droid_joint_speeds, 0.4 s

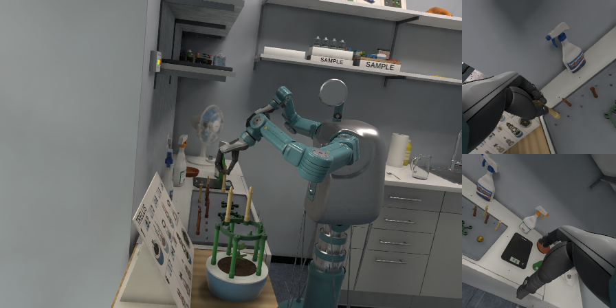R joints 86 66 -36 132 81 -107 55, 411 -290 347, 0 0 -100, 100 0 0, 96, tips 15 -12 123, 21 106 124, 4 106 125. L joints 84 65 -62 119 59 -86 59, 516 310 249, 3 -1 -100, -98 -17 -3, 3, tips 15 -38 125, 22 -56 126, 4 -55 124. Torso joints 285. Base. Camera 417 1711 607, 6 -98 -20, -99 -9 12

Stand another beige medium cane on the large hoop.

[0.00, 0.00, 0.00, 0.00, 0.00, 0.00, 0.00, 0.00, 0.000, 0.000, 0.000, 0.000, 0.000, 0.000, 0.000, 0.000, 0.000, 0.04, 0.54, 0.22, -0.01, 0.27, -0.07, -0.11, 1.00, 0.000, 0.000, 0.000, 0.000, 0.000, 0.000, 0.000, 0.000, 0.000, 0.000, 0.000, 0.000, 0.000]
